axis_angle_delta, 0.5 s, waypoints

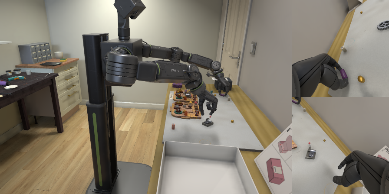R 483 -276 948, 0 1 -100, 98 18 0, 12, tips 12 22 105, 13 56 105, 6 37 62, -8 34 55, -18 33 50. L 667 294 846, 0 0 -100, -71 71 0, 15, tips 13 -20 105, 13 -59 105, 6 -37 62, -8 -33 55, -18 -33 50. Base. Camera 348 -1101 1314, -15 93 -35, 99 16 0

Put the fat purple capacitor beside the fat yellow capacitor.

right position: 0.0 0.0 0.0; gripper: 1.3; thumb: 0.0 0.0 0.0; index: 0.0 0.0 0.0; middle: 0.0 0.0 0.0; ring: 0.0 0.0 0.0; little: 0.0 0.0 -0.1
left position: -1.3 -1.1 2.4; rotation: 0.01 -0.02 -1.00 5.6; gripper: 0.0; thumb: 0.0 -0.9 -0.2; index: 0.1 1.0 -0.2; middle: 0.0 0.0 -0.5; ring: 0.0 0.0 -0.4; little: 0.1 0.0 -0.3
